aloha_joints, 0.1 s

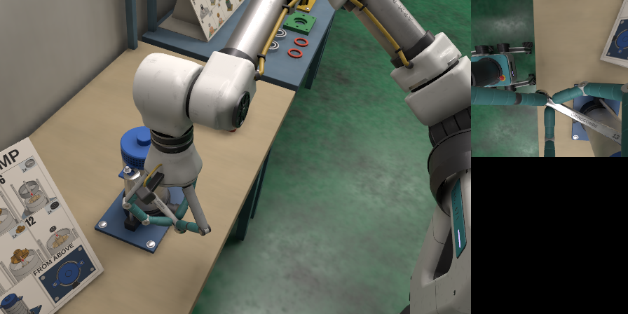R joints 129 21 -110 116 120 -69 118, 477 29 943, -8 5 -100, 82 -56 -9, 10, tips 0 -10 165, 11 5 166, -10 6 166. Torso joints 263. Base. Camera 328 430 1573, 12 -69 -71, -95 -29 12
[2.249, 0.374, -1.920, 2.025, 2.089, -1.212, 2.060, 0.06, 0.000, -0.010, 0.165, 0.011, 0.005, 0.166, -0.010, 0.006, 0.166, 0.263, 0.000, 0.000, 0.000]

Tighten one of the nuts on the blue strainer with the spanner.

[2.243, 0.358, -1.926, 1.993, 2.091, -1.219, 2.078, 0.00, 0.000, -0.008, 0.166, -0.002, 0.002, 0.158, 0.001, 0.003, 0.159, 0.263, 0.000, 0.000, 0.000]
